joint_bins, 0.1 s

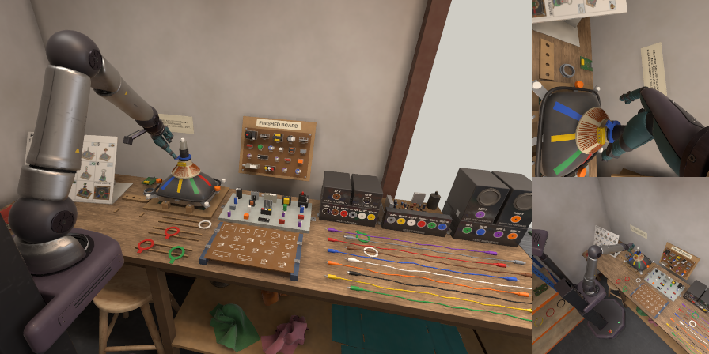R joints 9 28 14 99 9 8 -63, 649 38 252, 36 -35 -87, 70 71 0, 96, tips 15 -12 123, 24 104 125, 6 106 125, -10 40 66, -21 39 59. Torso joints 684. Base. Camera -330 -552 708, 87 16 -46, 20 -98 3

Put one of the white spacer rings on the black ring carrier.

133 122 128 136 131 129 131 208 128 130 128 128 128 128 128 127 128 128 128 128 128 128 128 128 128 128 128
